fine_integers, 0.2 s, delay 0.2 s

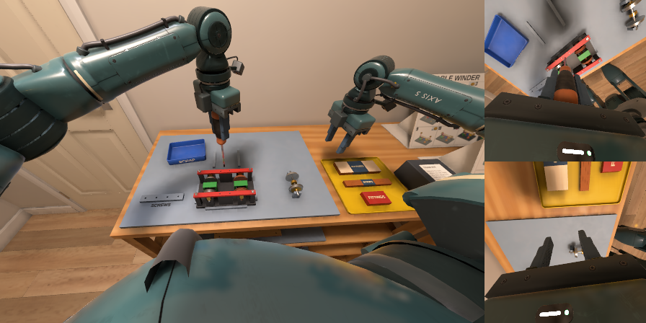R 389 -430 159, 0 0 -100, -100 8 0, 50. L 456 -78 239, 0 1 -100, -91 -42 0, 29. Base. Head -18 47. Camera 105 -25 498, 65 -21 -73, -31 -95 0
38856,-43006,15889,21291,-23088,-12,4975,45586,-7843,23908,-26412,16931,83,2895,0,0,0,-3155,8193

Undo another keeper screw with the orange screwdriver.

38838,-43008,15881,21289,-23087,-17,4975,44924,-10519,23921,-16221,26914,81,0,-22,-3,-1,-3137,8191
